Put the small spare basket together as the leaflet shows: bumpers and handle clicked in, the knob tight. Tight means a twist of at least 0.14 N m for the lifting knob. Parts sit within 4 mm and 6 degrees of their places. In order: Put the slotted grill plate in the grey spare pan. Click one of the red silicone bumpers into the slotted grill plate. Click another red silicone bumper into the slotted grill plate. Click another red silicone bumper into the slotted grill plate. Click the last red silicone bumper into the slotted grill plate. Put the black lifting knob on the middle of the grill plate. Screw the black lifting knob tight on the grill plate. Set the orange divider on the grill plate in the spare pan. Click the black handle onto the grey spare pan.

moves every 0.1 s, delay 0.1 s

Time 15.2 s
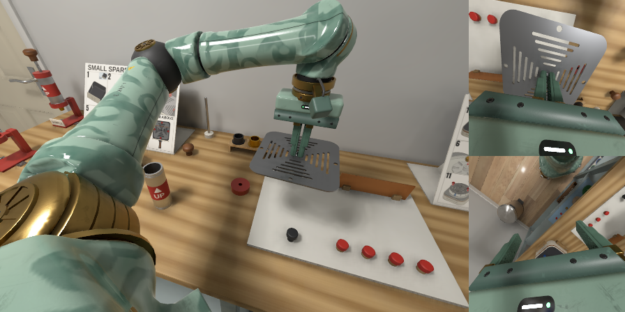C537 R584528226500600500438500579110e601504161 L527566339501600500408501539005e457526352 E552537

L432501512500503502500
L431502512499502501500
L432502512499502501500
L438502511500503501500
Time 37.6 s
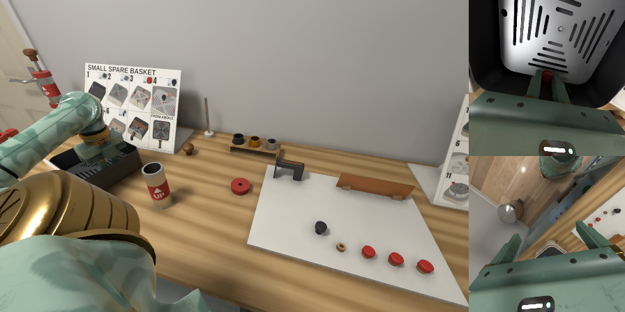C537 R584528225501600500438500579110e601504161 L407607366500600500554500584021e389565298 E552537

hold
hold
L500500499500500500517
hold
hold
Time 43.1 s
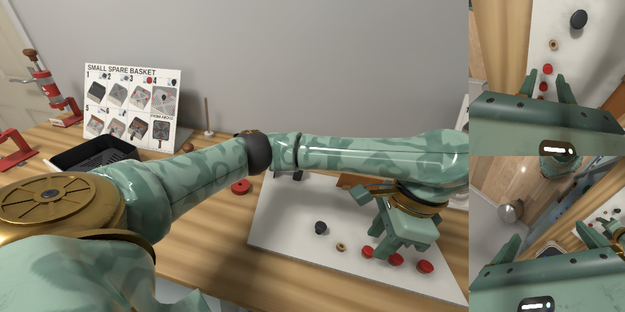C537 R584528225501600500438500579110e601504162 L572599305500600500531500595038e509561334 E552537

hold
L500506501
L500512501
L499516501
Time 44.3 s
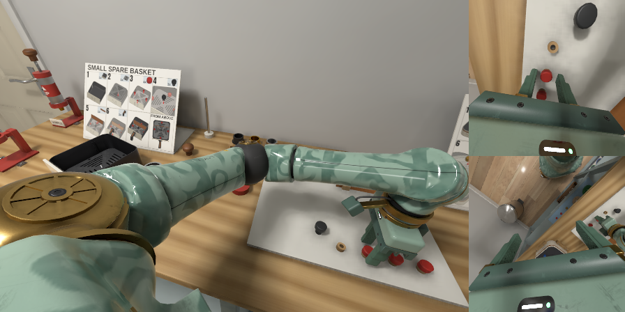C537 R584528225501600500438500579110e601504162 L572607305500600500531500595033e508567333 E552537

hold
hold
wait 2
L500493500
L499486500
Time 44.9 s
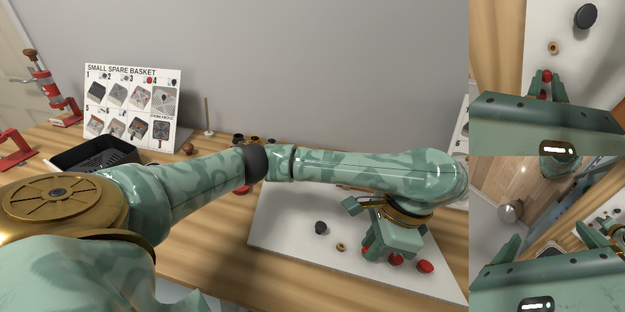C537 R584528225501600500438500579110e601504162 L572606305500600500531500595019e508567333 E552537

L493480503
L484478507500499500500e489487513
L470479514500497500500
L458482521500494500500
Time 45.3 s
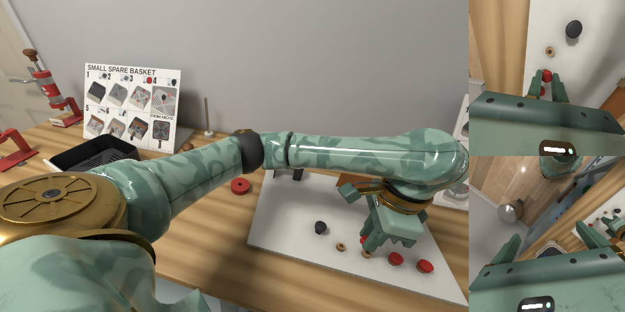C537 R584528225500600500438500579110e600504162 L565598308501600500530499596019e502561339 E552537

L448486526500491501500
L441488529499488501500e442488527
L438491530499486501500e436490522
L439492530500485501500e434489516
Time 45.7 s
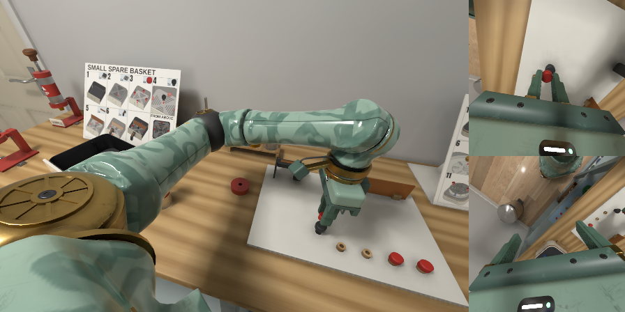C537 R584528225500600500438500579110e601504161 L543593320501600500514500599019e479556350 E552537

L438492531500485501500e431488510
L439492530500485501500e429488504
L437492531500485501500
L438492530500485501500
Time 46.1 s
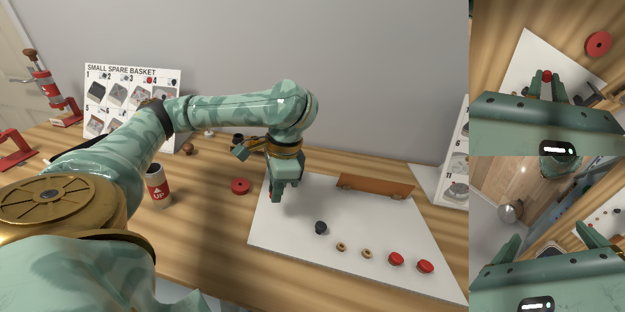C537 R584528225500600500438500579110e601504161 L517589333501600501492499600019e449550352 E552537

L438491530499485501500
L439491530500486501500
L439492531500486501500
L438492531500485500500
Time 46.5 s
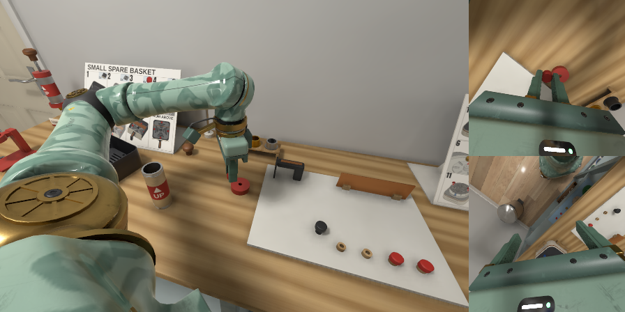C537 R584528225500600500438500579110e601504161 L491586346500600500472500596019e420542342 E552537

L438492531500485500500
L439491531501485501500
L439491531501485501500
L439492531501485501500e473491467
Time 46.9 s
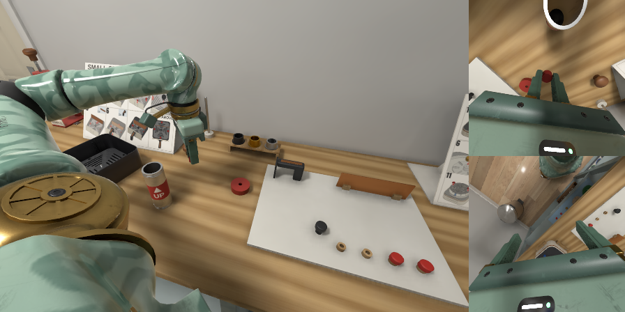C537 R584528225500600500438500579110e601504162 L466582359500600500452500587019e402534326 E552537

L438492531500485500500e479496472
L439492530500486500500e485497478
L438492530500486501500e489496482
L439493530501486501500e494500490
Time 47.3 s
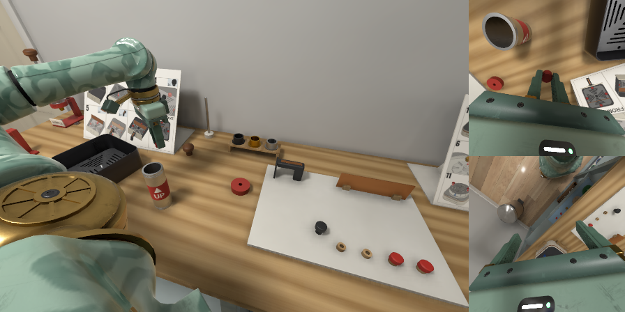C537 R584528225501600500438500579110e601504162 L440579371501600499434501575019e395532316 E552537

L440495531501485501500e497501495
L439498531501485501500e500502501
L442503529500487501500e503505506
L448508526501490501500e505507511
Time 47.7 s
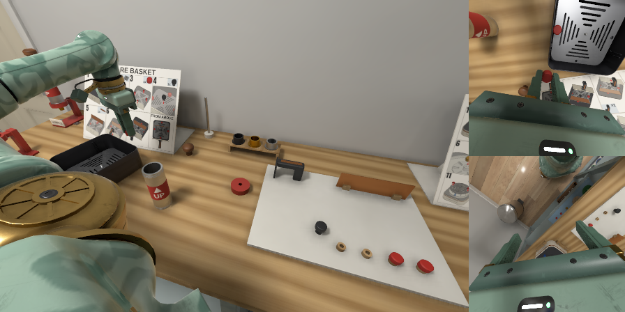C537 R584528226501600500438500579110e601504162 L415578384501600500420501560019e394533316 E552537

L458515522501493502500e506508512
L468521517501496502500e505511510
L481529511501498501500
L492534506
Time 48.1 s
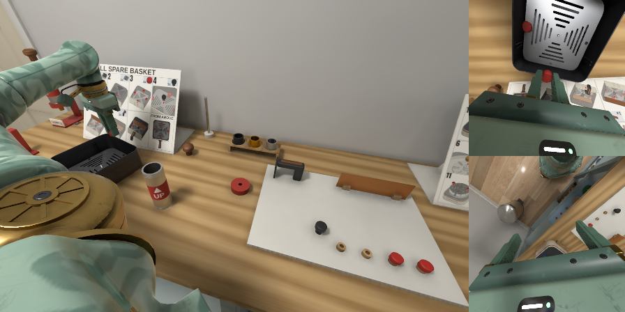C537 R584528226501600500438500579110e601504161 L400587391500600500416500554019e396537319 E552537

L498535503
L500532501
L500524500
L500515499
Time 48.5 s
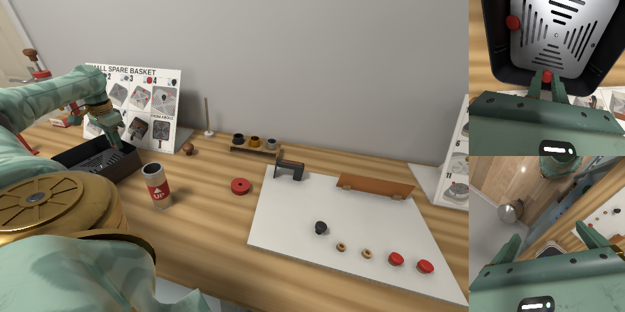C537 R584528225501600500438500579110e601504161 L400601392500600500416500554019e396540320 E552537

L500507500
hold
hold
hold
hold
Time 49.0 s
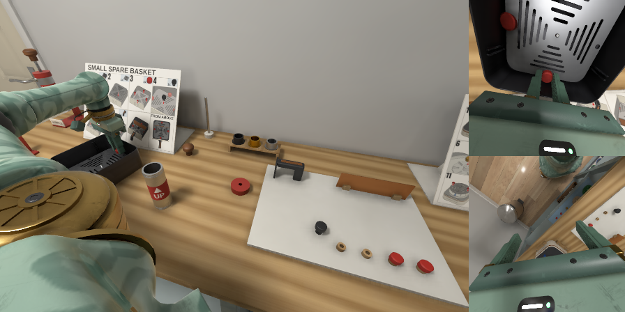C537 R584528226501600500438500579110e601504162 L400603392500600500416500554021e396541320 E552537

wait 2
L501501501
L502503503
L503504504
L502504504
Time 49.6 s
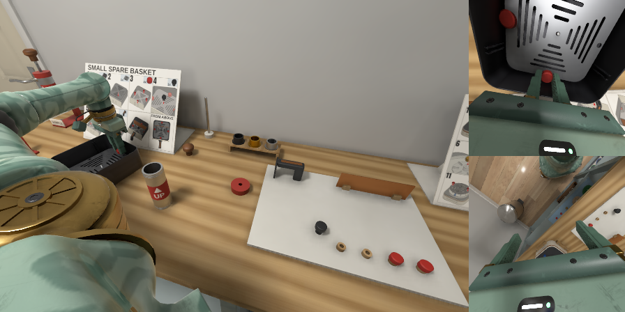C537 R584528226501600500438501579110e601504162 L401604393500600500416500554021e397541321 E552537

L501504502
L500505501
L500505500
L500505500
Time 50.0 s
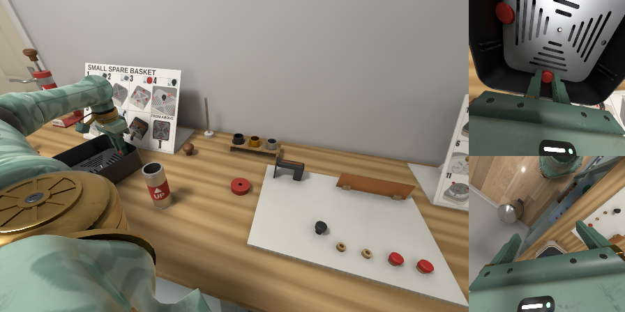C537 R584528226501600500438500579110e601504162 L401606394500600500416500554021e398541322 E552537

hold
hold
hold
L500504499
L499508499e500505501
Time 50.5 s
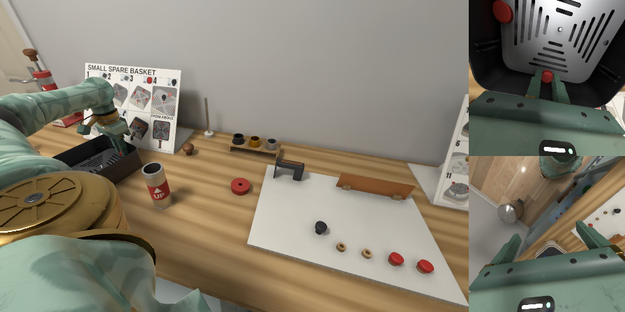C537 R584528226501600500438500579110e601504162 L401607394500600500416500554021e398541322 E552537

L499510500
L499513500
L499513500499500501500
L499511499
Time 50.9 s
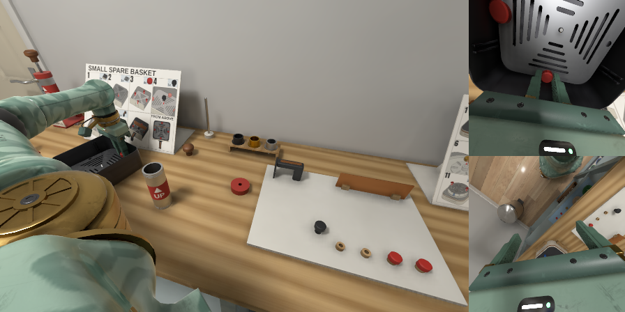C537 R584529226500600500438500579110e600504162 L401608395500600502416499554022e398543323 E552537

L499506499
L499501499
L499497499
L499494499
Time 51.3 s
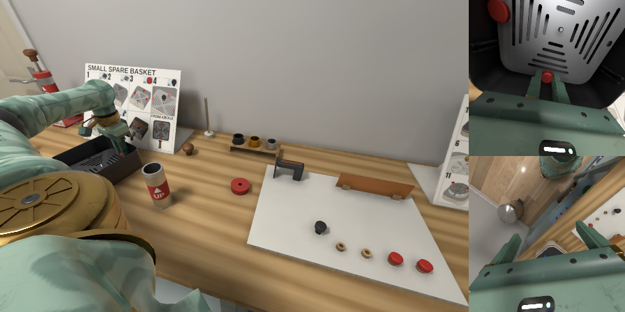C537 R584528226501600500438500579110e601504161 L401608394500600501416499554021e398542322 E552537

L500494499
L500496499
L500498499
hold
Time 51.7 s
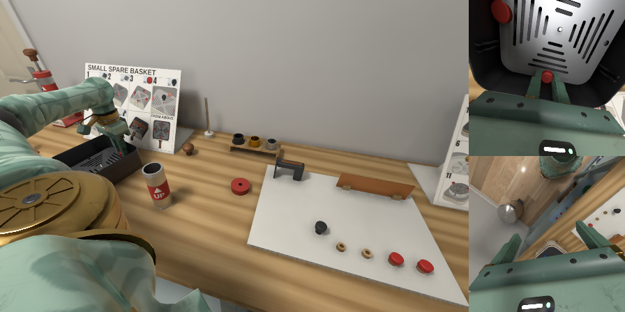C537 R584528226501600500438501579110e601504161 L401607394500600501416500554021e398542322 E552537

hold
L500501499
L500503500
L500503500
hold
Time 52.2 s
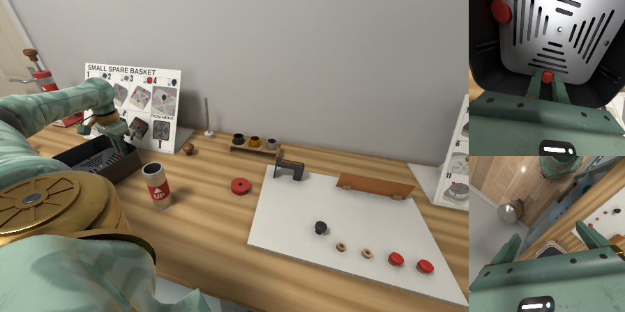C537 R584528226501600500438500579110e601504162 L401607394499600500416500554021e398542322 E552537

hold
hold
L500499500501500499517
hold
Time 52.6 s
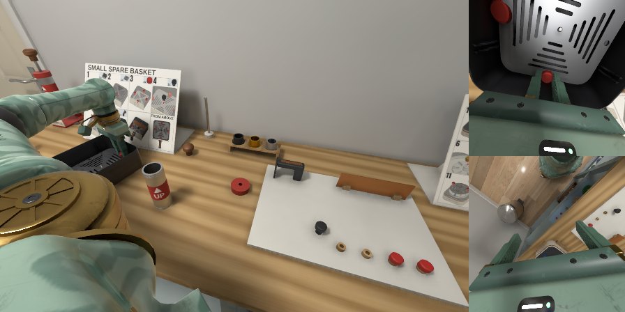C537 R584528226501600500438500579110e601504161 L401608394500600500416500554039e398542322 E552537

L500500500500500500500
hold
hold
L500499499
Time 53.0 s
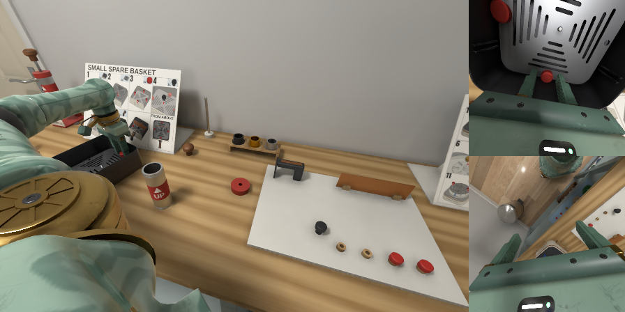C537 R584528226501600500438500579110e601504161 L401608394500600500416500554038e398542322 E552537

hold
hold
hold
L499494499
L498487498
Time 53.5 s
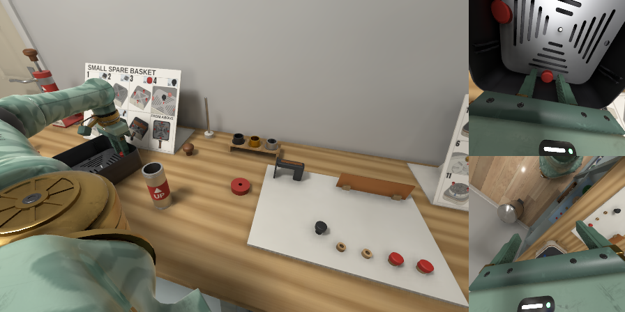C537 R584528226501600500438501579110e601504161 L401607393500600500416500554038e398542322 E552537

L497478496
L497471494
L498468494
L500469494e497495496
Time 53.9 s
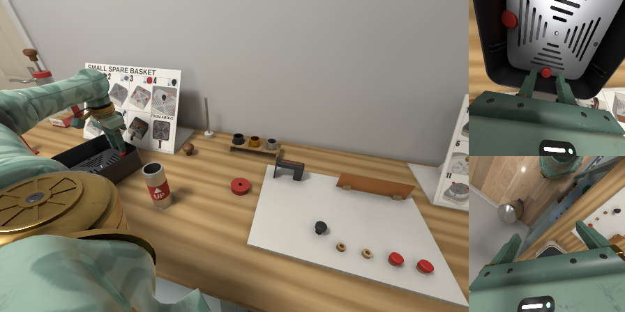C537 R584528226501600500438501579110e601504162 L400597392500600500416500554038e396539319 E552537

L509474492
L520481490500501499500
L534488484500502499500
L545494478499504500500
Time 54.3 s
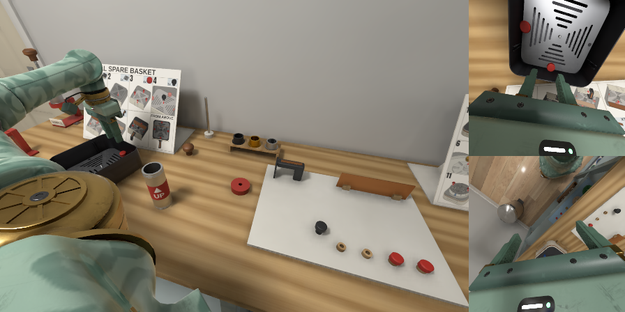C537 R584528225501600500438501579110e601504162 L405587388500600501416500555038e394536316 E552537

L554498473499506500500e496496493
L559502472499507500500e498498496
L560504471499508499500e501497501
L561505471499508499500e505499508
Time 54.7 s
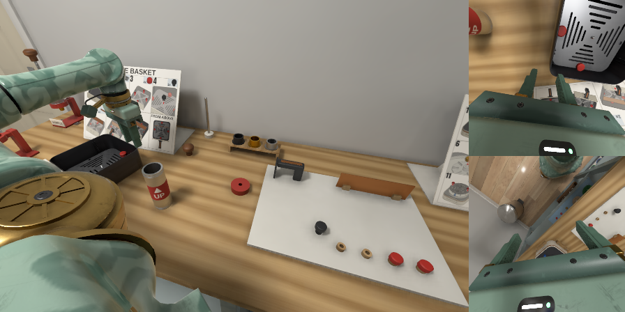C537 R584528226501600500438501579110e601504162 L428587377499600501421499562038e393534314 E552537

L561505471499508499500e508500513
L562505470499509499500e512501519
L561504470499509499500e515503523
L561504471499508499500e521506529
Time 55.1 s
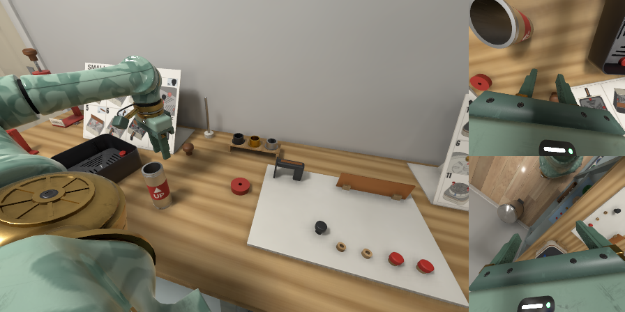C537 R584528226501600500438501579110e601504162 L453589365499600501429499571038e398535321 E552537

L562505470499508499500e526510533
L562505470499509499500
L562504470499509499500
L561504471499508500500
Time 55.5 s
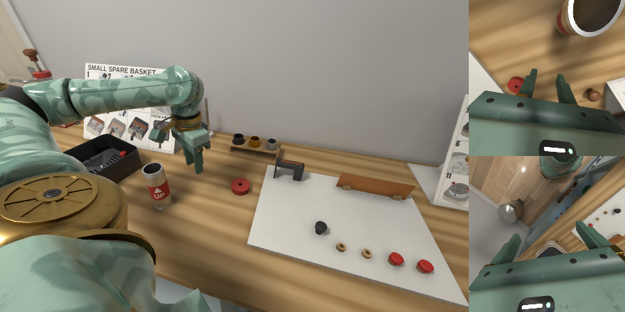C537 R584528226501600500438501579110e601504162 L479591353499600500439499579038e412540336 E552537

L560505471500508500500
L561505470500509499500
L560504470500509499500
L561503470500509500500
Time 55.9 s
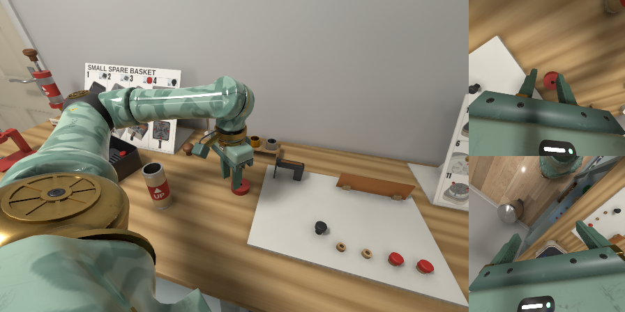C537 R584528226501600500438501579110e601504161 L504593341500600500449499586038e437549350 E552537

L559503471500508500500
L560504471500508499500
L559504471500508499500
L559504471500508499500
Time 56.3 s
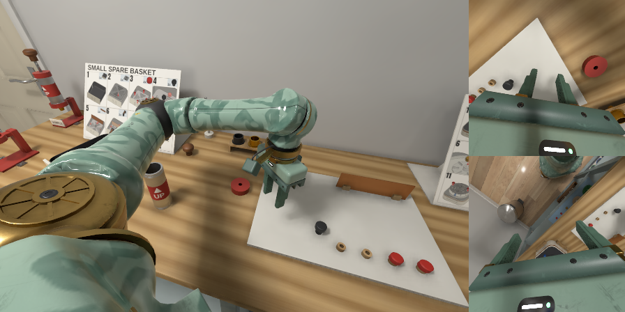C537 R584528226501600500438501579110e601504162 L529595328499600501460499591038e467553353 E552537

L559504471500508499500
L559504472500509499500
L559504472500509499500
L558504472500508499500e557508471
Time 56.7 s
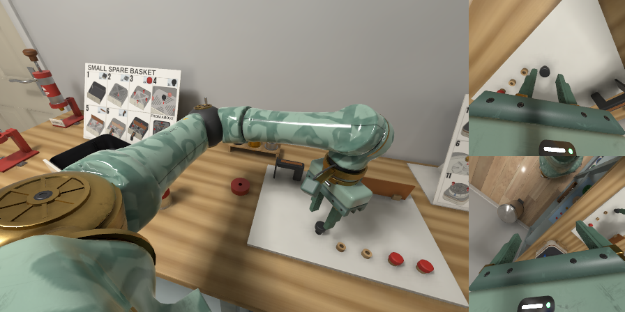C537 R584528226501600500438501579110e601504162 L555596316499600501471499596038e494555345 E552537

L554504474499506499500
L548504478500504499500
L539502483500503499500
L531502486
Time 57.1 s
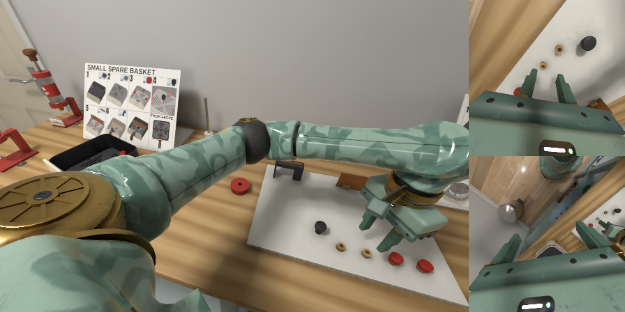C537 R584528225501600500438501579110e600504162 L576598305499600500479499598038e513556332 E552537

L521502491
L513501495
L506500498
L502500500
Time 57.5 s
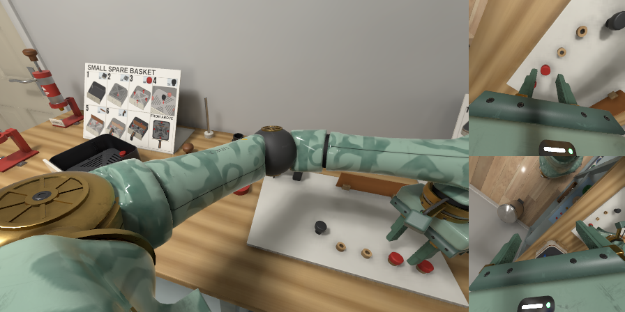C537 R584528225501600500438501579110e600504162 L584598301499600500480500598038e519556326 E552537

hold
hold
hold
L499506500
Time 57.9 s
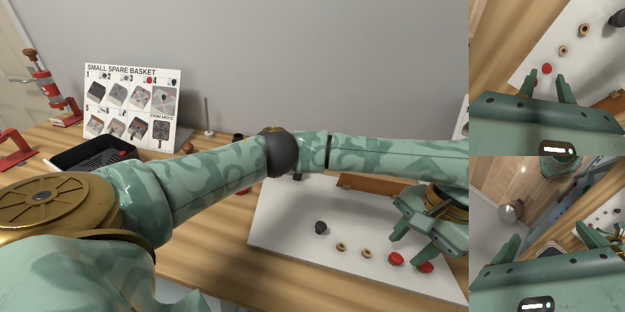C537 R584528225501600500438500579110e600504162 L585599302500600500480500598038e518556326 E552537

L499513500
L499516500e498515498
L500515500
L500512500
